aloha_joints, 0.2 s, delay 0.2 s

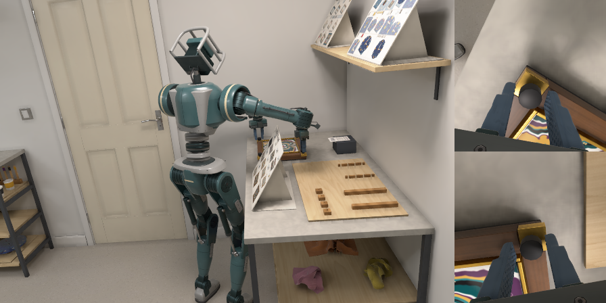R joints 54 57 -68 90 -109 82 82, 467 -347 62, 0 0 -100, -79 -62 0, 34. L joints 75 -2 -94 38 -97 76 -87, 581 23 59, 0 0 -100, 79 -61 0, 34. Torso joints 465. Base. Camera -1311 -1219 770, 74 59 -33, 59 -80 -11
[1.312, -0.033, -1.634, 0.657, -1.686, 1.335, -1.516, 0.31, 0.947, 1.003, -1.183, 1.574, -1.895, 1.425, 1.439, 0.31, 0.465, 0.000, 0.000, 0.000]

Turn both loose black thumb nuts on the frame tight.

[1.370, 0.124, -1.628, 0.937, -1.681, 1.387, -1.400, 0.31, 0.962, 1.070, -1.160, 1.737, -1.870, 1.487, 1.528, 0.31, 0.465, 0.000, 0.000, 0.000]
